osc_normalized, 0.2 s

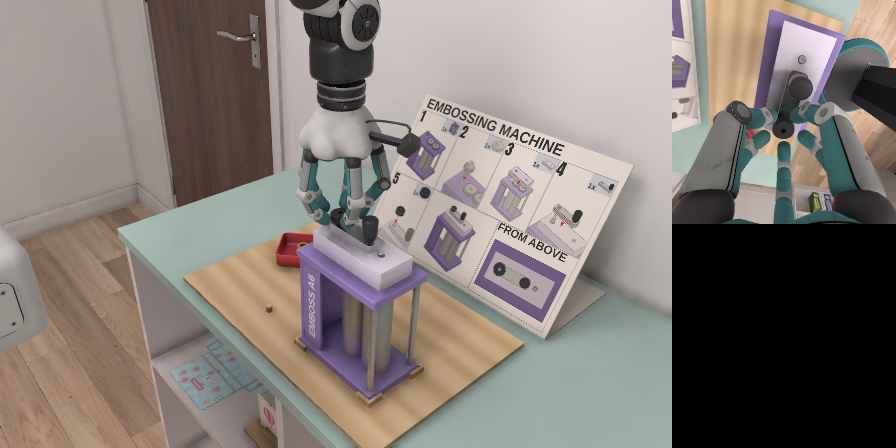R 573 -7 249, 0 0 -100, -74 68 0, 36, tips 0 -26 147, 25 -8 146, 15 21 147, -15 21 147, -25 -8 146. Base. Camera 74 -512 653, 60 61 -52, 72 -69 1

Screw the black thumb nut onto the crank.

[0.002, 0.003, -0.019, 0.007, 0.002, 0.028, 0.54, 0.000, 0.000, 0.000, 0.000, 0.000, 0.000, 0.000, 0.000, 0.000, 0.000, 0.000, 0.000, 0.000, 0.000, 0.000, 0.000, 0.000, 0.000]
